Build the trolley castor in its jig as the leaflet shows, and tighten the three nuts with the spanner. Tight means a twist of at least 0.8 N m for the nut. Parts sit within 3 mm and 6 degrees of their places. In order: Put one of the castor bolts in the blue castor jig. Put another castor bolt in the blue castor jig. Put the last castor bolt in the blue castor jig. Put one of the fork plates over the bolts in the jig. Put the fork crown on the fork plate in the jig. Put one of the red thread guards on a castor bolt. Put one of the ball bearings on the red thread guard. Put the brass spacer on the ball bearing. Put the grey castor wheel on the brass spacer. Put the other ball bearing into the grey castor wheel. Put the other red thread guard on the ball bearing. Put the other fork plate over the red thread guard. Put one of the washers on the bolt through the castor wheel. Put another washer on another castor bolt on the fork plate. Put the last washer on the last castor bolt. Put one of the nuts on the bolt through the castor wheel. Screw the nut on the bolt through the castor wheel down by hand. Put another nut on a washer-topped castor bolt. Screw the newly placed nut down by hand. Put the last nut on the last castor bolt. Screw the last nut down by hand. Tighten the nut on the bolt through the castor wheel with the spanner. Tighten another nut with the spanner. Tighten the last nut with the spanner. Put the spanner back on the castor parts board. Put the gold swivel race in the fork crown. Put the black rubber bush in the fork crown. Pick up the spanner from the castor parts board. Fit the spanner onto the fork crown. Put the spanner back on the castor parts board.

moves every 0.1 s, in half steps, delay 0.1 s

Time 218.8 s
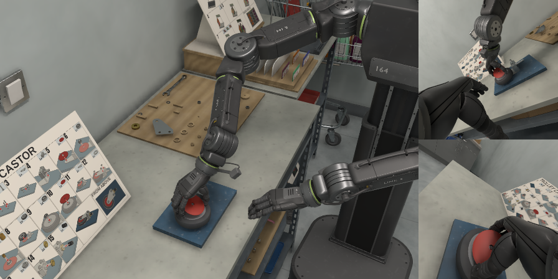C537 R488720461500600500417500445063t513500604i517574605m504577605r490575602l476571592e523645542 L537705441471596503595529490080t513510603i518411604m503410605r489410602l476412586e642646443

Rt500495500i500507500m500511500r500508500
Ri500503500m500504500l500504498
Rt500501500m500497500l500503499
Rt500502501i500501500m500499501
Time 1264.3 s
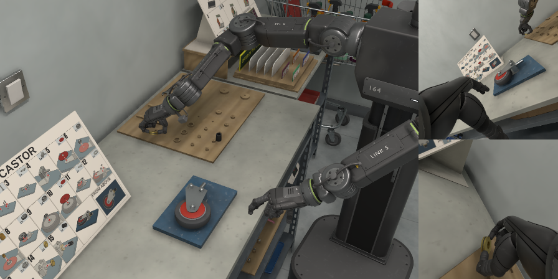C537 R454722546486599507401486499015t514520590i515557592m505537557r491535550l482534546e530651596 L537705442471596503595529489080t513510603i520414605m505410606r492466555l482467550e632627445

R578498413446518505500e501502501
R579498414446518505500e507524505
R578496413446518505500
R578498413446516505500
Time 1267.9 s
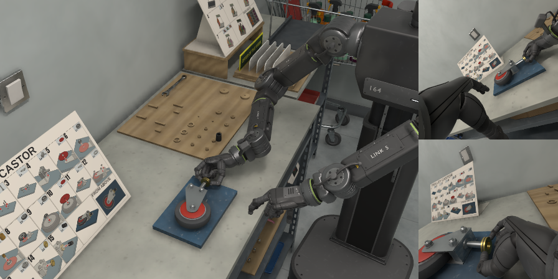C537 R496727492460550423411500546015t513520591i514557591m505537557r491534551l482534546e554698587 L537705442471596503595529489080t513510603i520414605m505410606r492466555l482467550e632627445

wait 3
R503496500
hold
R503496497
R500496494
R499498493
R498498491
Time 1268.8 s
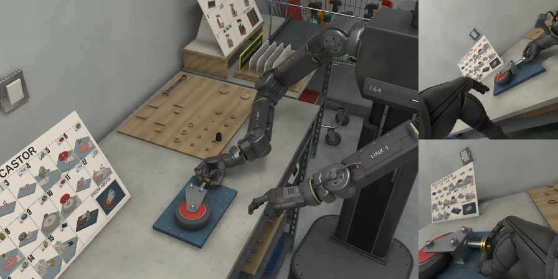C537 R496727492460550423411500546015t513520591i514557591m505537557r491534551l482534546e554698587 L537705442471596503595529489080t513510603i520414605m505410606r492466555l482467550e632627445

R498498491
R498498491t500502499
R496498490
R498498491
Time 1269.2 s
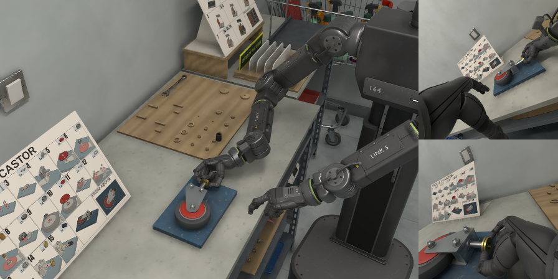C537 R495727490460550423411500546014t513520591i514557591m505537557r491534551l482534546e554698585 L537705442471596503595529489080t513510603i520414605m505410606r492466555l482467550e632627445

R499498493
R503498500
hold
hold
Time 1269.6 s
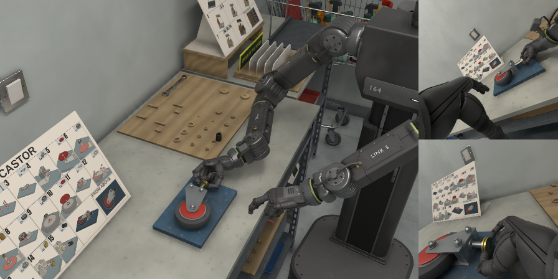C537 R495727489460550423411500546014t513520591i514558591m505537557r491534551l482534546e554699584 L537705442471596503595529489080t513510603i520414605m505410606r492466555l482467550e632627445

hold
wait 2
R503498500503500500500
R501498499515500492500
R499496496528500486500
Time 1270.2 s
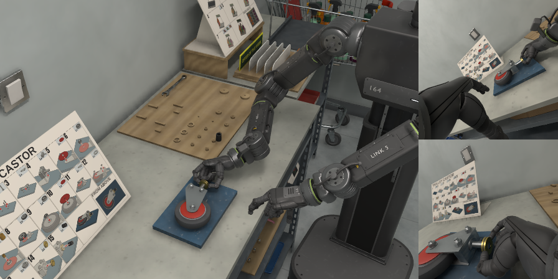C537 R495727490460550423411500546014t514520591i514558591m505537557r491534551l482534546e554699584 L537705442471596503595529489080t513510603i520414605m505410606r492466555l482467550e632627445

R498496494537500481500
R498496491540500478500
R496496490541500477500e460482455
R498494486540498478500e475496445
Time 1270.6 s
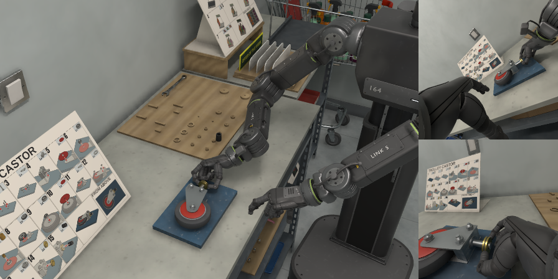C537 R494727489466568435411500546014t514520591i514557591m505537557r491534551l482534546e549697580 L537705442471596503595529489080t513510603i520414605m505410606r492466555l482467550e632627445

R497490484535498482500e549558417
R497490487529498485500e637608365
R499498499528502486500e667604336
R501504504532504485500e655558313
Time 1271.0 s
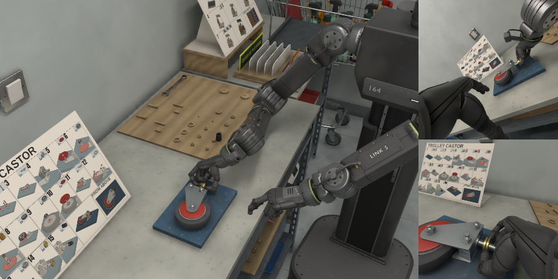C537 R493726486475583450411500545014t513520591i514558592m505537557r491534551l482534546e555704566 L537706442471596503595529489080t513510603i520414605m505410606r492466555l482467550e632627445

R500508500538504483500e617510309
R502508493532502485500e570486350
R501506489e531482414
R498504489
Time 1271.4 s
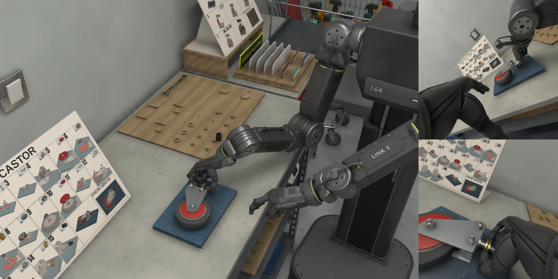C537 R493726486484593468411501546014t514520591i514557591m505537557r491534551l482534546e577710536 L538705442471596503595529489080t513510603i520414605m505410606r492466555l482467550e632627445

R496504490
R496504493
hold
hold
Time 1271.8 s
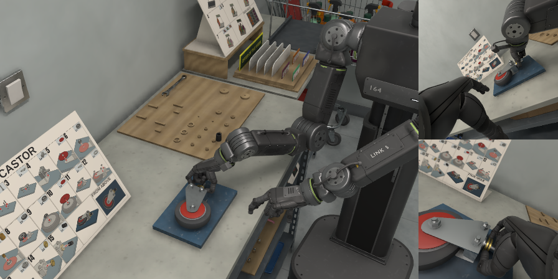C537 R492727485485594471411500546014t514521590i514558591m505537557r491534551l482534546e578709531 L538705442471596503595529489080t513510603i520414605m505410606r492466555l482467550e632627445

R500504500500500500500
hold
hold
R501498501500500500500
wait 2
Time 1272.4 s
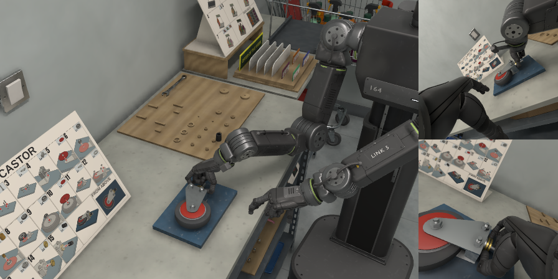C537 R492727484486595471411500545014t514521590i514558591m505537557r491534551l482534546e577709531 L538705442471596503595529489080t513510603i520414605m505410606r492466555l482467550e632627445

hold
R503500500
R503498500500500500500
hold
hold
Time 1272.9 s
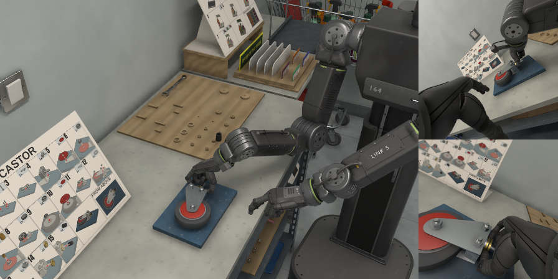C537 R492727484486595471411500545014t514520591i514558591m505537557r491534551l482534546e577709531 L537705442471596503595529489080t513510603i520414605m505410606r492466555l482467550e632627445

hold
Ri500497500
Rt500501500i500499500
Rt500499500i500501500
Rt500498500i500502500
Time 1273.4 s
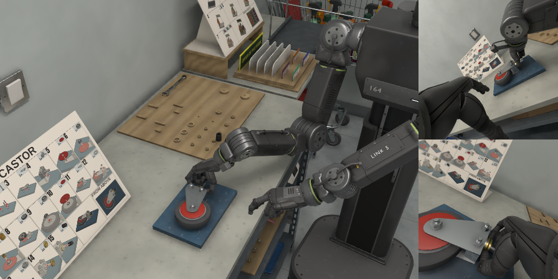C537 R492726484486595471411500545014t514520591i514558592m505537557r491534551l482534546e577709531 L537705442471596503595529489080t513510603i520414605m505410606r492466555l482467550e632627445

Rt500497500i500503500
Rt500497500i500503500
Rt499495500i499504500m500500502r500500501l500500501
Rm500500503r500499502l500499502
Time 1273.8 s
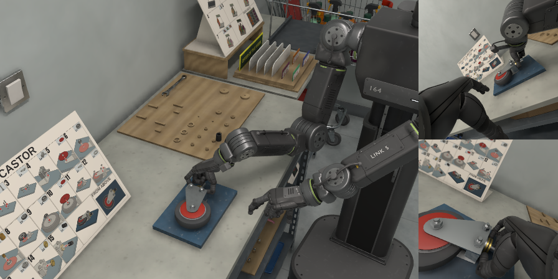C537 R492727484486595471411501545020t514517591i514562592m505537557r491534551l482534546e577709531 L537705442471596503595529489080t513510603i520414605m505410606r492466555l482467550e632627445

Rt500498500m500500504r500499503l501499502
Ri500501500m500500503l501499502
Rm500500502r500500502
Rl500500502
Rm500500501r500500501
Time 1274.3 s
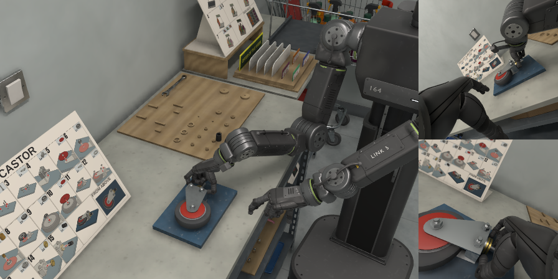C537 R492727484486595471411500545024t513514591i513564592m505537562r491534555l482533549e577709531 L537705442471596503595529489080t513510603i520414605m505410606r492466555l482467550e632627445

hold
hold
R502484506e510494481
R501468513501502501500e519488462
R494456532509506495500e528468422
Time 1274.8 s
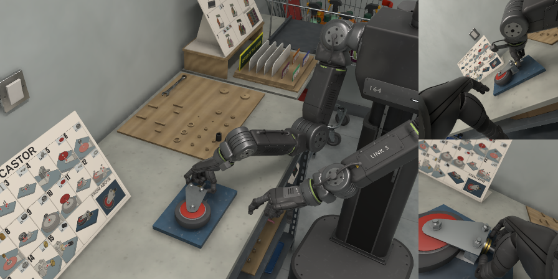C537 R492725485486595471411501545024t513514591i513564592m505537562r491533555l482533550e578708530 L537705442471596503595529489080t513510603i520414605m505410606r492466555l482467550e632627445

R487456554521510487500e522446395
R480466587531514478500e507430390
R479480612539516471500e485426407
R489490630542518469500e475432429
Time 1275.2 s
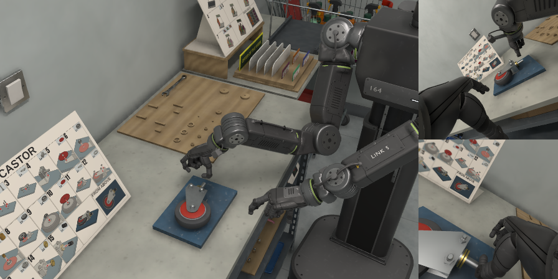C537 R489719496492598483414502551024t513514591i513564592m505537562r491533555l482533550e582701515 L538705442471596503595529489080t513510603i520414605m505410606r492466555l482467550e632627445

R504494638545520466500e472442447
R528496638546520467500e481456461
R547496635546520467500e492468473
R561496633546518467500e498480483
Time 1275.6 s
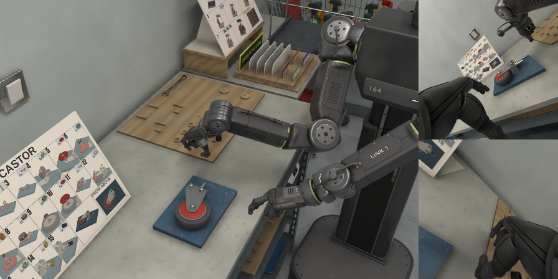C537 R490718520511599508421504561024t513514591i513564592m505537562r491533555l482533550e578691504 L537705442471596503595529489080t513510603i520414605m505410606r492466555l482467550e632627445

R567496627543518467500e499490493
R564498617540518470500e499500501
R555504601536516474500e499510508
R541512576527510482500
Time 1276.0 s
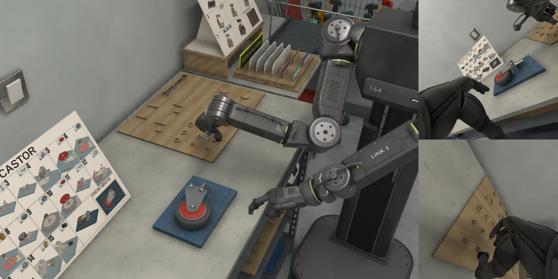C537 R501718543531591529428502570024t513514591i513564592m505537562r491533555l482533550e579688502 L537705442471596503595529489080t513510603i520414605m505410606r492466555l482467550e632627445

R528518553516506488500
R515514529
R509508513503502497500
hold
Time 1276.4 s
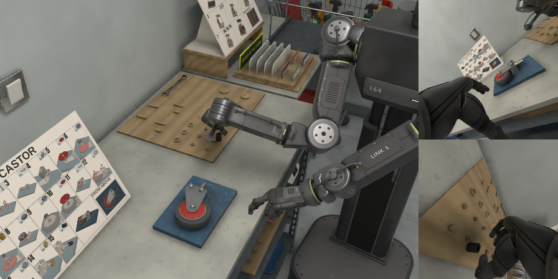C537 R506720551538585536431500572024t513514591i513564592m505537562r491533555l482533550e579691504 L537705442471596503595529489080t513510603i520414605m505410606r492466555l482467550e632627445

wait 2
Rt500500501i500501502m500500501
Rt500496507i500506508m499501510
Rt502488512i502515512m499508527
Rt502480511i503520509m499531538
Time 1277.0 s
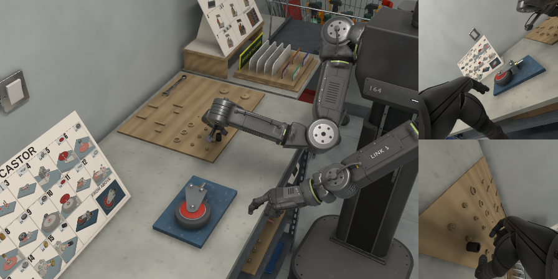C537 R506720552538585536431500572026t513513593i513567595m505537565r491533555l482533550e579691505 L537705442471596503595529489080t513510603i520414605m505410606r492466555l482467550e632627445

Rt500482506i506516504m501550530
Ri503507501m501537514
Rt498495499i503502500m501523501
Rm500509499
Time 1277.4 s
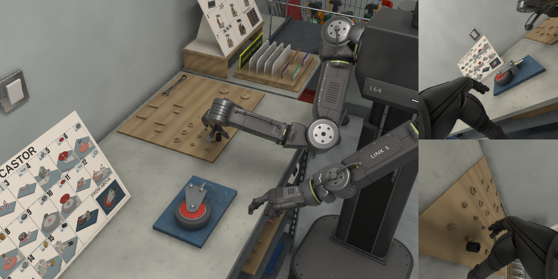C537 R506720552538585536431500572080t514492604i518589604m505580606r491533555l482533550e579691505 L537705442471596503595529489080t513510603i520414605m505410606r492466555l482467550e632627445

Rm500506500
hold
hold
R501502501t499503501i500499500m500499500
R503504503t499511501i500494501m500493500
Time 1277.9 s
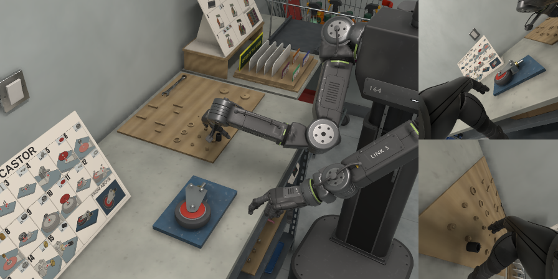C537 R506720552538585536431500572080t513490603i520589604m505590605r491533555l482533550e579691505 L537705442471596503595529489080t513510603i520414605m505410606r492466555l482467550e632627445

R503508503t500516501i500489501m500488500
R503510503i500487500m500488500
R504510502t500511500i500489500m500488500e502510509
R504510502t500512500i500489500m500488500e502512511
